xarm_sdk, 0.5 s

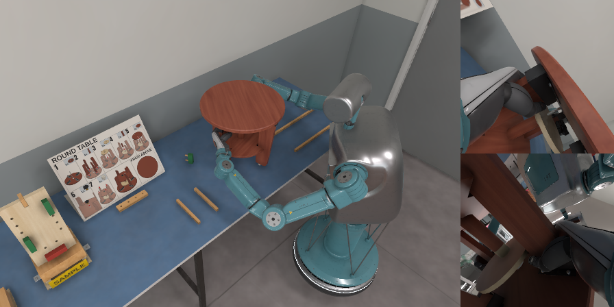R 565 -197 273, 40 90 20, -92 40 4, 12, tips 13 34 123, 22 59 125, 4 63 125. L 635 -13 273, -38 -88 28, -91 40 5, 10, tips 14 -35 124, 20 -60 125, 6 -61 127. Base. Camera 390 1117 1216, 15 -70 -70, -97 -22 2
right.set_servo_cartesian([564.9, -197.2, 273.3, 11.6, 78.2, 77.9])
right.set_gripper_position(103)
right.move_thumb(12.9, 34.0, 123.4)
right.move_index(21.6, 58.7, 124.8)
right.move_middle(4.2, 62.6, 125.0)
left.set_servo_cartesian([635.1, -13.4, 272.8, 9.8, -73.7, 56.6])
left.set_gripper_position(91)
left.move_thumb(13.7, -35.0, 123.6)
left.move_index(19.6, -59.8, 124.7)
left.move_middle(5.9, -60.8, 126.8)
base.move(0.0, 0.0, 0.0)

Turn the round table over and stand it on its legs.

right.set_servo_cartesian([563.7, -196.5, 274.3, 9.6, 78.1, 75.7])
right.set_gripper_position(153)
right.move_thumb(12.3, 30.7, 124.0)
right.move_index(21.2, 61.1, 124.9)
right.move_middle(4.1, 64.9, 125.1)
left.set_servo_cartesian([633.9, -12.6, 273.9, 8.1, -73.7, 58.3])
left.set_gripper_position(141)
left.move_thumb(14.1, -31.8, 123.9)
left.move_index(19.0, -63.1, 125.0)
left.move_middle(5.2, -64.1, 127.3)
base.move(0.0, 0.1, 0.0)
